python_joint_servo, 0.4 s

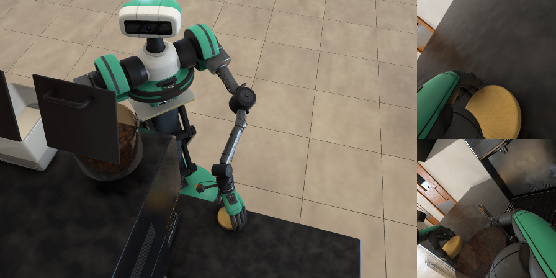R joints 61 90 -111 129 -73 -35 -141, 390 -212 102, 46 85 -26, 88 -48 1, 94, tips 15 -9 124, 21 101 125, 4 100 126, -13 100 121, -28 94 107. L joints 69 11 -81 62 38 -61 58, 614 -8 25, 0 0 -100, -100 5 0, 92, tips 15 5 124, 21 -102 123, 3 -102 125, -13 -102 122, -28 -101 104. Torso joints 442. Camera 1039 -364 1314, -50 30 -81, 50 87 1
right.servo_j([1.066, 1.575, -1.929, 2.256, -1.282, -0.613, -2.460])
right.gripper.move(0.094)
right.move_thumb(0.015, -0.009, 0.124)
right.move_index(0.021, 0.101, 0.125)
right.move_middle(0.004, 0.100, 0.126)
right.move_ring(-0.013, 0.100, 0.121)
right.move_little(-0.028, 0.094, 0.107)
left.servo_j([1.197, 0.188, -1.422, 1.086, 0.665, -1.069, 1.013])
left.gripper.move(0.092)
left.move_thumb(0.015, 0.005, 0.124)
left.move_index(0.021, -0.102, 0.123)
left.move_middle(0.003, -0.102, 0.125)
left.move_ring(-0.013, -0.102, 0.122)
left.move_little(-0.028, -0.101, 0.104)
torso.move(0.442)

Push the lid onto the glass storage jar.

right.servo_j([1.066, 1.575, -1.928, 2.258, -1.274, -0.614, -2.467])
right.gripper.move(0.080)
right.move_thumb(0.016, 0.032, 0.126)
right.move_index(0.021, 0.079, 0.128)
right.move_middle(0.004, 0.089, 0.126)
right.move_ring(-0.013, 0.092, 0.122)
right.move_little(-0.027, 0.096, 0.106)
left.servo_j([1.196, 0.187, -1.423, 1.085, 0.661, -1.065, 1.016])
left.gripper.move(0.077)
left.move_thumb(0.016, -0.036, 0.124)
left.move_index(0.021, -0.077, 0.128)
left.move_middle(0.005, -0.070, 0.122)
left.move_ring(-0.012, -0.090, 0.122)
left.move_little(-0.028, -0.090, 0.108)
